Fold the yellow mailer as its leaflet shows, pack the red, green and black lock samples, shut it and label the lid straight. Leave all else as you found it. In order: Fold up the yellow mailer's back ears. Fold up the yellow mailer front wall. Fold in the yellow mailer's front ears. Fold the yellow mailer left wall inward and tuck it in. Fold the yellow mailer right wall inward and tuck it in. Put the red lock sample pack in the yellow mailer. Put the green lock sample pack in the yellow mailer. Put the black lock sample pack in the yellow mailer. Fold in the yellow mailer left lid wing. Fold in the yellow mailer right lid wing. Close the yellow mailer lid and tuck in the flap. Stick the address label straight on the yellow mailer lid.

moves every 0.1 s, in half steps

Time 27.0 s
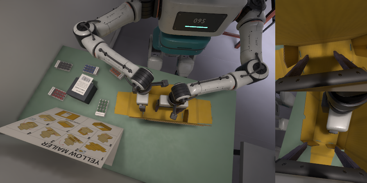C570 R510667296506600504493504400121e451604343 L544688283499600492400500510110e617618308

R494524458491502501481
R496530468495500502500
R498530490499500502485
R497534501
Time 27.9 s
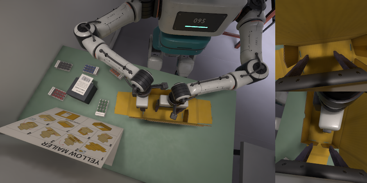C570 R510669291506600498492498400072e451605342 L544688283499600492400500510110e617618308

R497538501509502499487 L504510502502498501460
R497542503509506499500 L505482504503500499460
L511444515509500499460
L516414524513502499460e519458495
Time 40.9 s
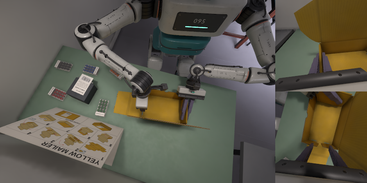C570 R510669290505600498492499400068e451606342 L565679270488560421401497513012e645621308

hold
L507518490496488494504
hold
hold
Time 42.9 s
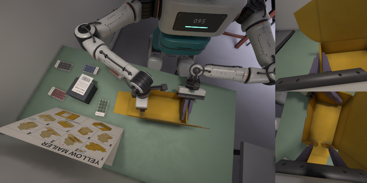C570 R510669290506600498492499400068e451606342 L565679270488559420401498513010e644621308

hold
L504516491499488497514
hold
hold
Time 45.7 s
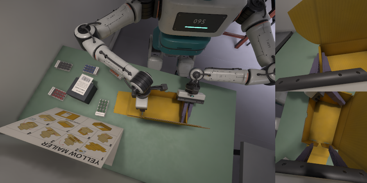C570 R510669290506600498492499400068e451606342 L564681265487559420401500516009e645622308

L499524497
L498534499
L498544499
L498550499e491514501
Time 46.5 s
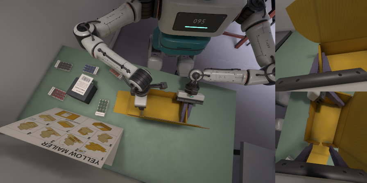C570 R508664292505600500486500401072e451605343 L564683265486559421401500517009e645623309

R425486507501566503460
R412514508504580502460
R414528509504582502500e466504553
R417540510503580503460e472504549
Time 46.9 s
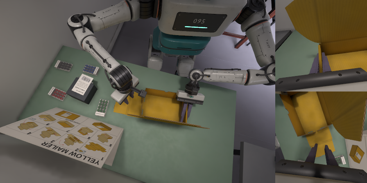C570 R489667295503600499432501426032e443605354 L564683266486560421401500517009e645623309

R423548508503580503468
R425554507504582502500
R427556508504582502500
R429560509503580503500
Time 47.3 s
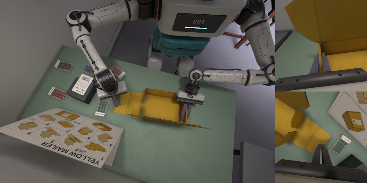C570 R472679297501600499402501481000e438609364 L564683266486560421401500517009e645623309

R434556507503574503500
R459536504501546503500
R487514499500516500500
hold
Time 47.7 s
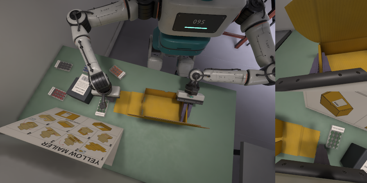C570 R465685299500600500400500510000e437611368 L564683266486560421401500517009e645623309

R500502496
hold
hold
R500504496
hold
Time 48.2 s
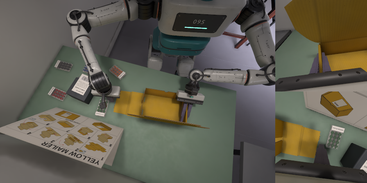C570 R465684299500600500400500509000e437611368 L564683266487560421401500517009e645623309

hold
R500504496 L500546496
L500548496
hold
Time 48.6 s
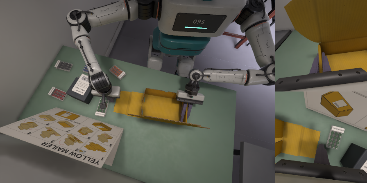C570 R465684298500600499400500509000e437611367 L564683266487560421401500517009e645623309

L500548496496498500500
hold
hold
hold
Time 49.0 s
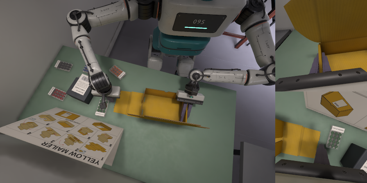C570 R465684298500600499400500509000e437611367 L564684266487561422401500517009e645623309

L500548496
L500550496
hold
hold
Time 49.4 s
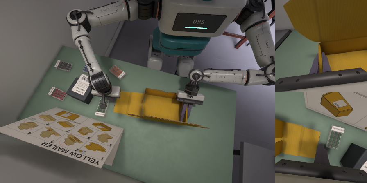C570 R465684298500600499400500509000e437611367 L564684266487561422401500517009e645623309

hold
hold
hold
hold
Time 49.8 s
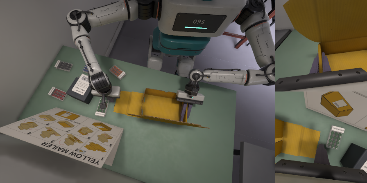C570 R465684298500600499400500509000e437611367 L564684266487561422401500517009e645623309

R518466494502502501540e505484493
R535428493502502501540e506472485
R544414493500502500540
R544420493502504501540
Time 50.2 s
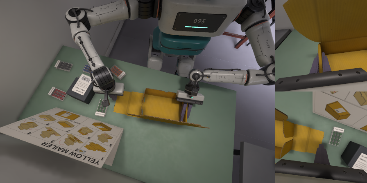C570 R472671298500600499401500510000e438606365 L564684266487561422401500516009e645623309

R559436488503502499540
R574456486503502499540
R584480482501504498540
R592498479501504498530
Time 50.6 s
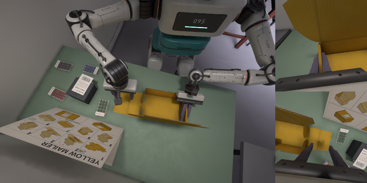C570 R488660296500600499401500513080e443603355 L564684266487561422401500516009e645623309

R596506478
R594510479502502501500e547488437
R572534483
R549562486501504498500
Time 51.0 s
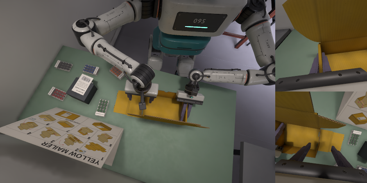C570 R507662292499600500401499515090e452601342 L564684266487561422401500516009e644623309

R524586491
R507596494499502497500
R500586496
R497568497e500522500
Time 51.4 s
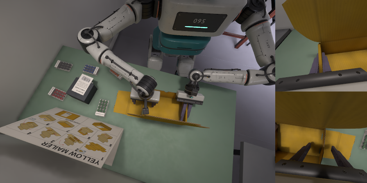C570 R511681292500600500401500517090e453610340 L564684266487562422401500516009e645623309

R499548497
R499534497
R499528497
R498528495 L501542494
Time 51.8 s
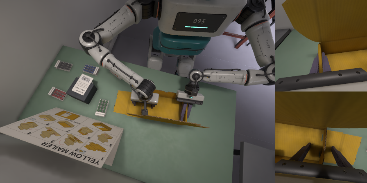C570 R511688292500600499401500517090e453612340 L564684266487562422401500516009e645623309

L501524494
R498526495 L500506496491498501515e494504499
L500502496
R497526497
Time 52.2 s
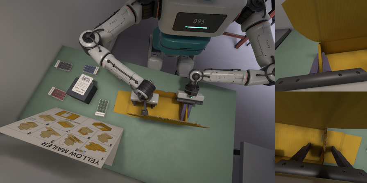C570 R511688292500600500401500517090e454612340 L564684266487562423401500516009e644622308

hold
hold
hold
L499508497
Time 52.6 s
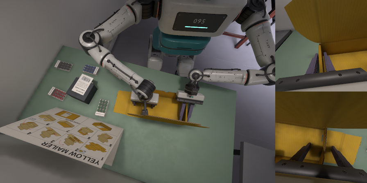C570 R511688292500600500401500517090e454612340 L564683265487560421401500516024e644622309

L498498495
L499486493
L500488496
L500498500498502499500
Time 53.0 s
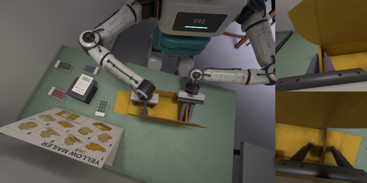C570 R511688292500600500401500517090e454612340 L564681265487559420401500516024e644622308

hold
hold
hold
L501504498502500501483
hold
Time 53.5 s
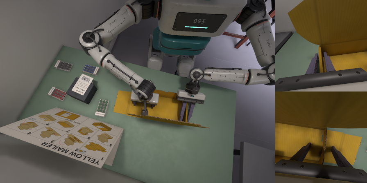C570 R511688292500600500401500517090e454612340 L564681265486559420401500517024e645621309

L499504497
hold
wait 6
L502506496
hold
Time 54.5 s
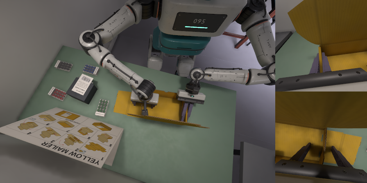C570 R511688292500600500401500517090e454612340 L564681265486559420401500517009e645621309

L503506497
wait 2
L503518497
L503528499
L503538499
L503548499e493516501
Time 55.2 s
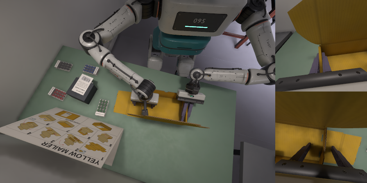C570 R511688292500600500401500517090e454612340 L564682265486558420401500517009e645623309

L503548499
L503550497
hold
L502544496
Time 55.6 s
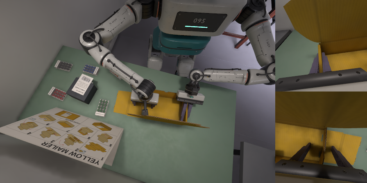C570 R511688292500600499401500517090e454612340 L564684266486561422401500517010e645622309

hold
hold
hold
R500496496
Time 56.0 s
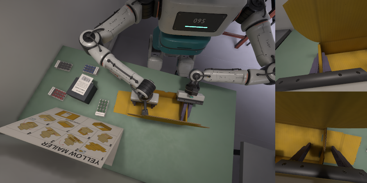C570 R511688292500600499401500517090e454612340 L564684266486561422401499517009e645622309

R497466497
R500426496 L502538494
R499402497500498500500e498452504
R494400499
